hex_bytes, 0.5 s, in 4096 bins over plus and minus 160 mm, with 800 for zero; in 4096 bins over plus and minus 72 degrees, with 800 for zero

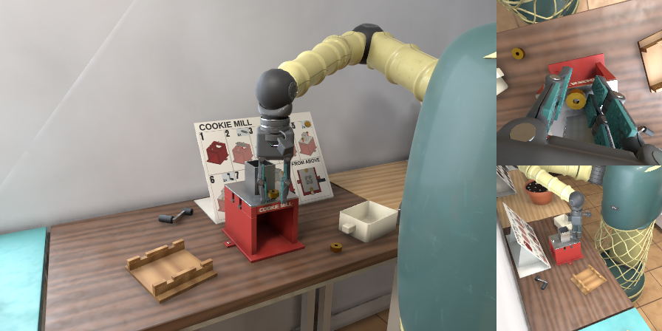R 56 310 778, 0 100 0, -100 0 4, 32. Base. Camera 469, 0 30 95, 100 1 0

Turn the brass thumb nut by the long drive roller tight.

7B976B8038008041E4B65800800800
